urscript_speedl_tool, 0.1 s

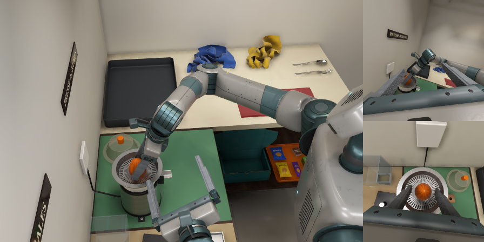R -146 974 808, -42 91 3, 6 0 100, 78. L -16 749 596, -24 7 97, 89 -39 25, 128. Camera 1948, 0 69 73, 100 0 0

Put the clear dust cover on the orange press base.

speedl(in_tool([0.103, 0.056, -0.169, -0.03, 0.06, 0.08]), a=5) # right
rq_move(99) # right
speedl(in_tool([0.000, 0.000, 0.000, 0.00, 0.00, 0.00]), a=5) # left
rq_move(0) # left
